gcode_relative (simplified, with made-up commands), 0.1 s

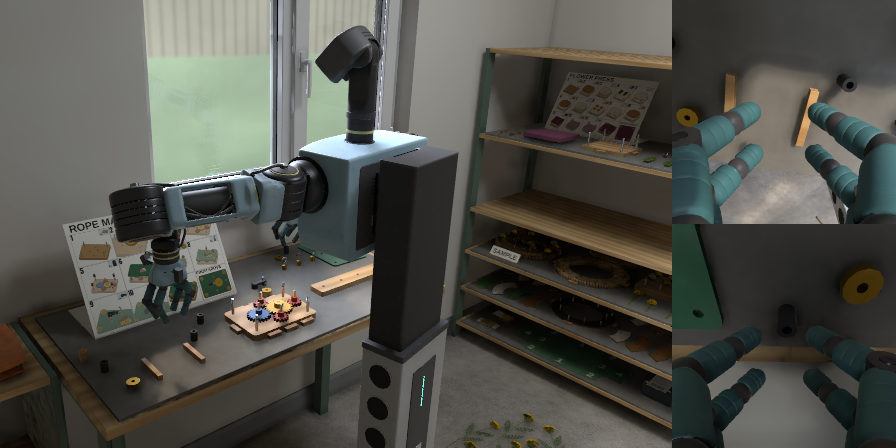R 589 -365 66, 34 -5 -94, 15 99 0, 31, tips 18 -24 131, 19 24 131, -19 23 131, -19 -23 131. L 364 300 128, 0 0 -100, 0 -100 0, 33, tips 19 25 131, 19 -25 131, -19 -25 131, -19 25 131. Base. Camera -686 1075 820, 56 -76 -34, -79 -61 4

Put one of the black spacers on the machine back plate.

T1 G91 G1 X0.4 Y0.7 Z0.1
T2 G91 G1 X0.0 Y0.0 Z0.0 A0.0 B0.0 C0.0 S33.7
